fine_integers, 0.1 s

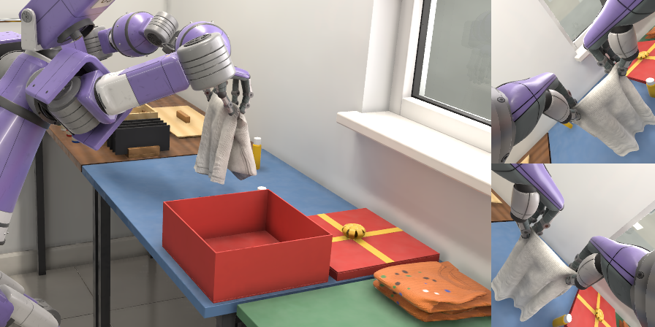R 522 -173 270, 21 -4 -98, 98 5 21, 2, tips 14 33 125, 22 49 125, 3 52 127, -12 47 122. L 548 -52 272, 21 -5 -98, -87 45 -21, 2, tips 15 -35 125, 22 -51 126, 4 -52 127, -13 -48 122. Base. Camera -658 -1645 753, 61 73 -32, 78 -62 6
52172,-17261,26961,20363,21389,1690,230,1426,3339,12464,2166,4948,12542,288,5191,12654,-1245,4745,12176,54752,-5159,27194,-15493,25426,-2264,152,1524,-3506,12545,2168,-5144,12602,449,-5172,12661,-1294,-4780,12230,0,0,0

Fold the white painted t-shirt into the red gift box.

52193,-17308,28530,20175,21199,1828,0,2153,8024,9818,1710,2132,10931,538,3551,11665,-1230,4764,12194,54735,-5150,28784,-15360,25215,-2537,0,2147,-8391,9625,1745,-2193,11008,515,-3483,11703,-1275,-4742,12192,22,2,2
